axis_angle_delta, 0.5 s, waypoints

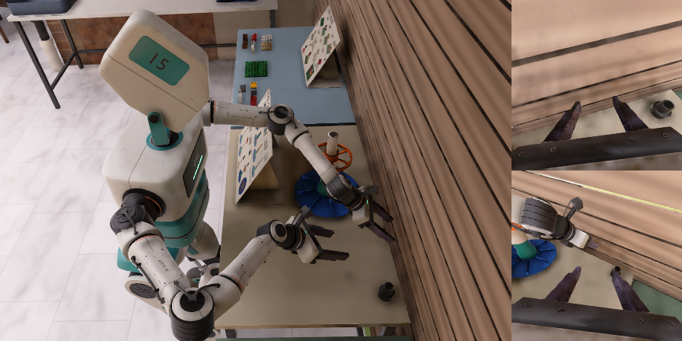R 565 -90 215, 67 40 -62, 51 -86 0, 76. L 746 73 104, 71 0 -71, 0 -100 0, 76. Base. Camera 489 -792 1212, -15 69 -71, 99 16 -5

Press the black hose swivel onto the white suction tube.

right position: -0.1 -0.2 0.0; rotation: 0.94 -0.15 0.32 0.1
left position: 0.0 -0.3 0.0; rotation: 0.88 -0.04 0.48 0.1
base: 0.0 0.0 -12.7
